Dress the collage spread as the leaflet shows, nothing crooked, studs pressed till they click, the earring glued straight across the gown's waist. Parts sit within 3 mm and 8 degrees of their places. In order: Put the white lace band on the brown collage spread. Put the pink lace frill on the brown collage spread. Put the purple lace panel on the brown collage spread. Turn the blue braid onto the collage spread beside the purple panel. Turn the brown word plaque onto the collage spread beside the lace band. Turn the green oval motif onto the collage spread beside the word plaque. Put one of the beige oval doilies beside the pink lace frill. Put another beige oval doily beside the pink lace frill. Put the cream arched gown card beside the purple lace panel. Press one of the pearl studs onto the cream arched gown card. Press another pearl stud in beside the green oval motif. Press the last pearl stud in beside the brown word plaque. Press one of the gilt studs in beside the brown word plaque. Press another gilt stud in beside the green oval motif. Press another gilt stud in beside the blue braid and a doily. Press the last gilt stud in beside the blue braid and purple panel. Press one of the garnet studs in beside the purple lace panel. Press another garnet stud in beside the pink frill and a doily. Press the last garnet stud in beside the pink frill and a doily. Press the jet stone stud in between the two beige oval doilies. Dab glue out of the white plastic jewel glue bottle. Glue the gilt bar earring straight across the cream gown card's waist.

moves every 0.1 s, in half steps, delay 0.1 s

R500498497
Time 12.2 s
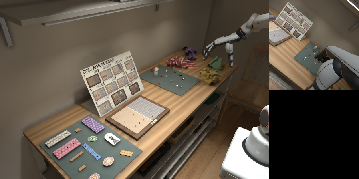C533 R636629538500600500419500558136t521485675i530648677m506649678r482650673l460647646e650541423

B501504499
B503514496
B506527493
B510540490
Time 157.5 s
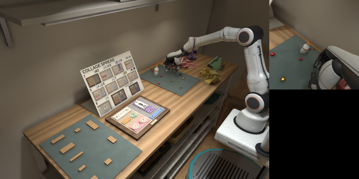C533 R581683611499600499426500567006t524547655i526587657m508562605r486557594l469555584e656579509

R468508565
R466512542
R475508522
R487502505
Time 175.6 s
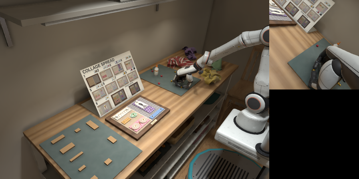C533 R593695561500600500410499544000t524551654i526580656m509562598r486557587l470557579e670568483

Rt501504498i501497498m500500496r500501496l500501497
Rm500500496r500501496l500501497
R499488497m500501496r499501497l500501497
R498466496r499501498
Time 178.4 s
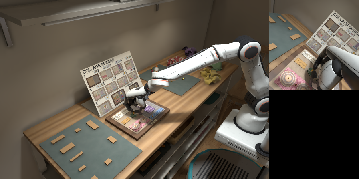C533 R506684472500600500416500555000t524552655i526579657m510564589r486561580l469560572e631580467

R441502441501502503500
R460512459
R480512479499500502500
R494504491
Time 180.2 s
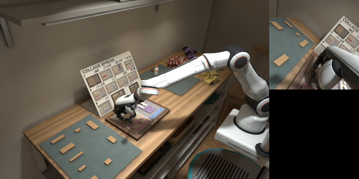C533 R492687459500600500417500556000t525551655i526580657m510564589r486561580l469559573e619590461

R502504501
R502502501
hold
hold
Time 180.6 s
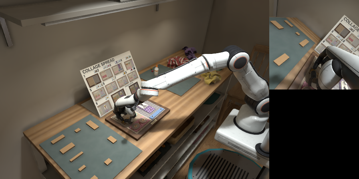C533 R492689459500600500417500556000t525551655i526580657m510564589r486561580l469559573e619590461

hold
hold
R503496499
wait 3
R503498499t500507497i501494497m500499502r500500501
R503502499t501510495i502491495m500499501
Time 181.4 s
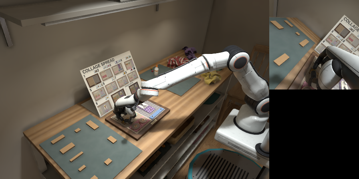C533 R492689458500600500417500556000t525551655i526580657m510564589r486561580l469559573e619590461

R503506499r499500500
R503510499t501511495i502490495m500501499l500500499
R503512499r500501499
R503518499t502513494i502488494r500501499
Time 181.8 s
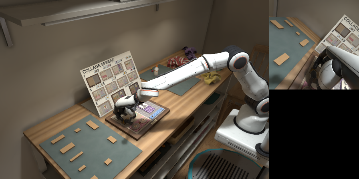C533 R492689458499600500417500556000t525552655i526580657m510563591r485561581l469559573e619591461

R503520499t502515493i502486493m500500499
R503518499t503517492i503485492
R503508499t503519491i504482490r500500499
R503500499t504521490i504481489
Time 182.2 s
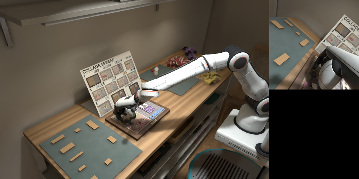C533 R492690458499600499417499556000t523551654i526579657m510564589r486561580l468559572e618591461

R503496499t504522489i504480488
R503492499l501501500
R503492499
hold
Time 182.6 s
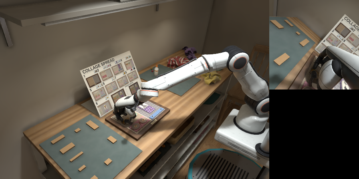C533 R492690458500600500417500556000t523552655i527580657m510564589r486561579l469559572e619591461

hold
Rt502511495i501489494
Rt501500500i499500500
Rt501499500i500501500
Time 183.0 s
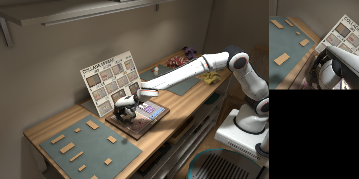C533 R492690458500600500417500556000t522552655i527580657m510564589r486561579l469560572e619591461

Rt501498500i501502500
Rt500497500i500503500
Rt500495500i499506500m500499504r500499502l500499502
Rt501497499i499504499m500498509r500495505l501496504
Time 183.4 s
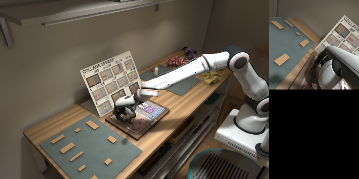C533 R492689458500600500417500556001t523551655i527581658m510564589r486561579l469560572e619590461

Ri499503499m499497511r500499507l500498506
Ri499500499m499499510r500499505l502497505
Rm499500507r500500503l501499507
R505486503m500500503r500501505l501499506
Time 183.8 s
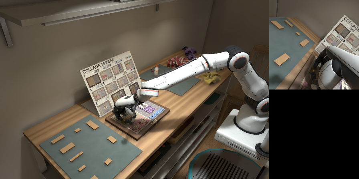C533 R492689458500600500417500556005t524548654i526586657m509561599r486558585l469557577e619591461

R509468508m500501503r500501505
R523460527r500500503
R541472554r500499502l501500501
R553488575m500500501r500499502
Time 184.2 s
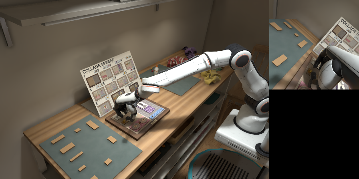C533 R494684461499600500417500556005t524547654i525586657m509562604r486559591l470556584e622588462

R558496582r500499502
R563498586
R562498583r500499501
R563498586
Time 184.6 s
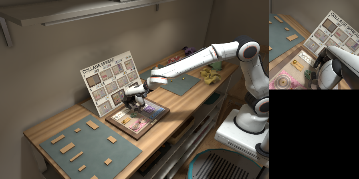C533 R505683478499600499417500556005t524547654i525586657m509562605r486558593l470555584e632580469

R561498585
R561498585
R563498586
R563498586
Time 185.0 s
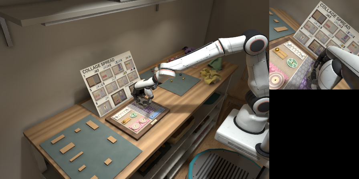C533 R519683497499600499417500556005t524547654i525586657m509562605r486557594l470555584e643575474

R563500586
R563500586
R561500585
R561498585
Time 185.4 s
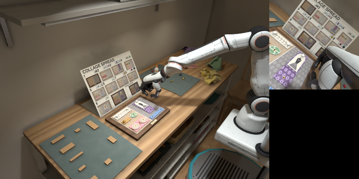C533 R530683513499600499417500556005t524547654i525586657m509562605r486557594l470555584e651572478

R563498586
R561498585
R561500585
R561500585
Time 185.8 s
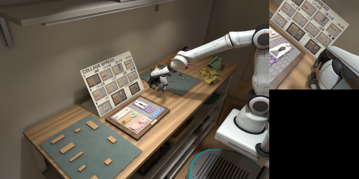C533 R543683532499600499417500556005t524547654i525586657m509562605r486557594l470555584e657570481

R562498583
R564498584
R563500586
R561502585
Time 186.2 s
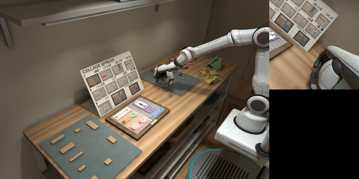C533 R556683550499600499417500556005t524547654i525586657m509562605r486557594l470555584e661570484

R563500586
R562500583
R557500580
R547504566
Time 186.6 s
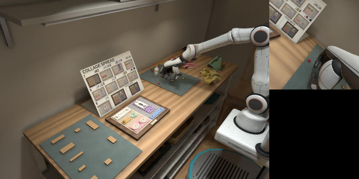C533 R569684569499600499417500556005t524547654i525586657m509562605r486557594l470555584e662571489

R535508545
R521508526
R509504508
hold
